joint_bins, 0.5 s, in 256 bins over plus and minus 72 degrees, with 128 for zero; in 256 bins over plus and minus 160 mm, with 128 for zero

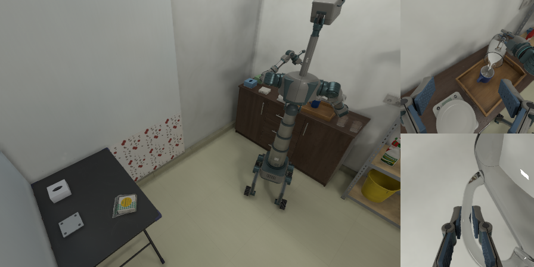R joints 31 30 -36 99 -32 -82 8, 624 -359 259, 73 -64 -23, 13 46 -88, 16. L joints 61 17 -32 92 -115 78 -12, 614 6 433, 42 -71 -57, -86 -51 -1, 96. Torso joints 474. Base. Camera -1715 7 1310, 68 35 -64, 44 -90 -2

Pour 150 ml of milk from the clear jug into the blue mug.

128 128 128 128 128 128 128 0 128 128 128 128 128 128 128 255 128 128 128 128
